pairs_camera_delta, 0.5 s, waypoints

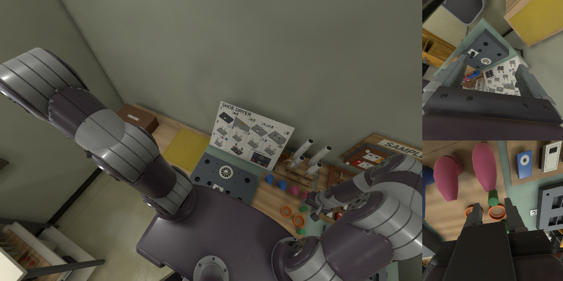R 479 325 826, 1 52 85, 85 44 -28, 45. L -296 59 682, 44 42 79, -14 -84 53, 94. Base. Camera 963, 0 -53 -85

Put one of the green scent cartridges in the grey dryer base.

R: position x=+2 y=+19 z=+30 rotation rx=+0.0 ry=+0.1 rz=+0.0 | L: position x=+0 y=+0 z=+0 | base forward=+0 left=+0 turn_left=+0.0
